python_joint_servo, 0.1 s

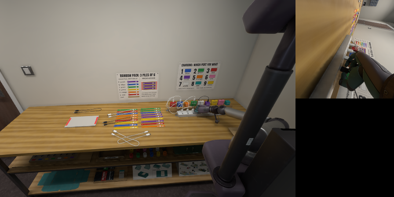R joints 59 104 75 85 -36 18 -143, 687 15 45, 86 12 -49, -12 99 2, 11, tips 17 28 106, 17 65 108, 7 43 73, -10 41 64, -21 40 57. Torso joints 722. Base. Camera -391 468 823, 85 2 -52, 2 -100 0
arm.servo_j([1.024, 1.808, 1.305, 1.489, -0.631, 0.317, -2.498])
arm.gripper.move(0.011)
arm.move_thumb(0.017, 0.028, 0.106)
arm.move_index(0.017, 0.065, 0.108)
arm.move_middle(0.007, 0.043, 0.073)
arm.move_ring(-0.010, 0.041, 0.064)
arm.move_little(-0.021, 0.040, 0.057)
torso.move(0.722)
base.move(0.000, 0.000, 0.000)

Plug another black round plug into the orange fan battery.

arm.servo_j([1.044, 1.730, 1.269, 1.566, -0.611, 0.268, -2.422])
arm.gripper.move(0.010)
arm.move_thumb(0.017, 0.029, 0.106)
arm.move_index(0.017, 0.065, 0.107)
arm.move_middle(0.007, 0.044, 0.074)
arm.move_ring(-0.010, 0.040, 0.065)
arm.move_little(-0.021, 0.040, 0.059)
